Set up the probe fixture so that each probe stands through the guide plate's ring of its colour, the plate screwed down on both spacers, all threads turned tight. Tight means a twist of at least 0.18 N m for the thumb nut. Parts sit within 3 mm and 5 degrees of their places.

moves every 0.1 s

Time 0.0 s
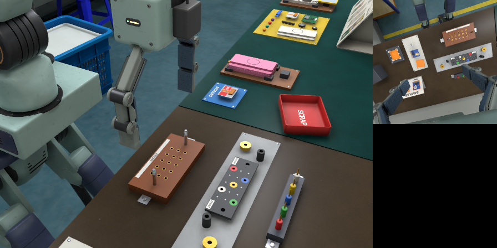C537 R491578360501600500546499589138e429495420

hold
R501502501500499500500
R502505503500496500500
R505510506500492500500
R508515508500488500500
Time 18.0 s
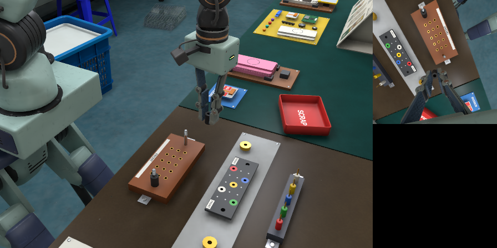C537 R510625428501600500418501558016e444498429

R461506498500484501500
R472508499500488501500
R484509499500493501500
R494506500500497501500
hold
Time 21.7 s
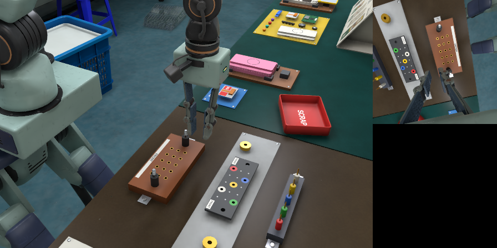C537 R509625414500600500410500544024e442498425

R531498456
R532500456
R532500455e526516485
R531501456e525517485
R531501457e524519481
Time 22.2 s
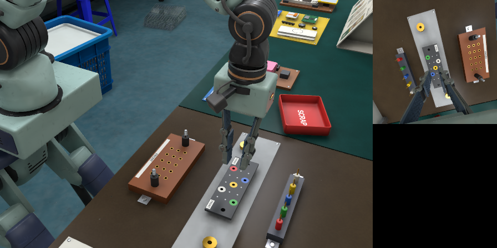C537 R526625391499600501410499544024e456506416

R531501456
R531501456
R530504458
R527507463
R519510473
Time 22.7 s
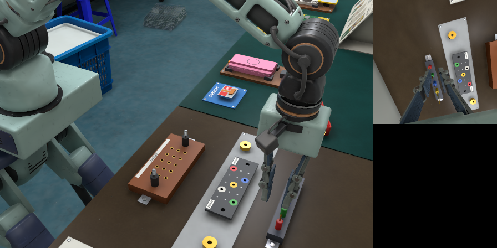C537 R542627369499600501410499544024e469520403

R510511486
R504507495
hold
R500500500499500500500
R500500500
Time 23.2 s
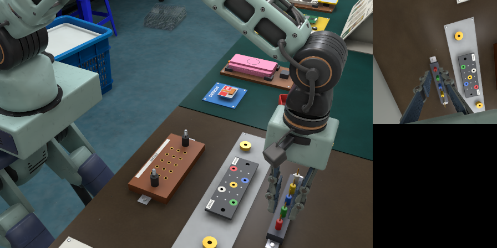C537 R543630366500600500410500544024e472524401

R500502501
R500507501
R500513501
R500520501
R500523501
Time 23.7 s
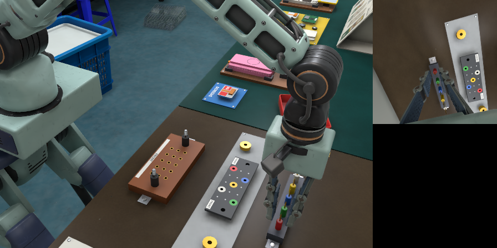C537 R544637367500600500410500544024e473526400

R500519501
R500513501
R500506500
hold
hold
R500500500500500500476
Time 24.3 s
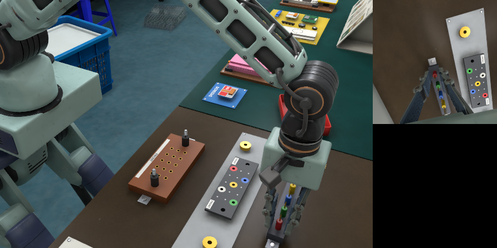C537 R544641367500600500410500544024e475528400

hold
hold
hold
hold
hold
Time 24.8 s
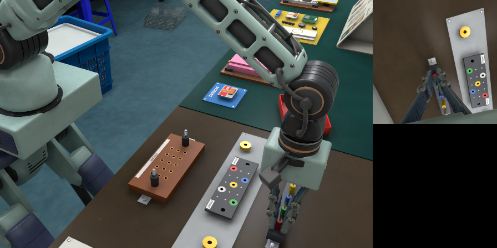C537 R544641367500600500410500544010e475528400

hold
hold
R500494500
R499486500
R497477503
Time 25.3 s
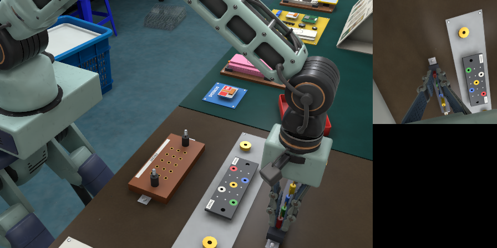C537 R543639367500600500410500544010e474527400

R494471507
R485470517
R475474528
R468483535
R466492538
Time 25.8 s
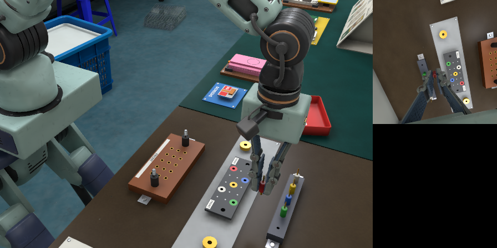C537 R533625378500600499410501544010e463513408

R465498540
R464499540
R464500540
R465500539501500500500
R465500540
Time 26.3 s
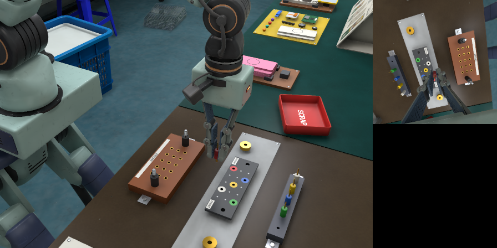C537 R514625400501600499410501544010e447501419

R464500539
R464503540
R466508538
R471518533
R477526526
